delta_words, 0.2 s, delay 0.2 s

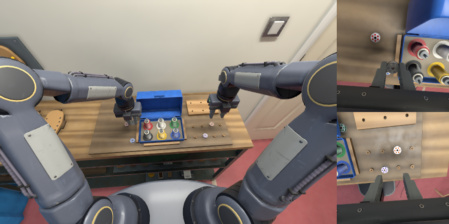R 219 551 391, 0 100 0, 100 0 7, 40. L -174 611 393, 0 100 0, 100 0 7, 22. Base. Head -4 53. Camera 716, 0 80 60, 100 0 0

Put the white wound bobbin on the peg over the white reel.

R away 1 tipaway 0 L right 96 up 24 away 24 tipaway 0 close 22 B500500500 E501500
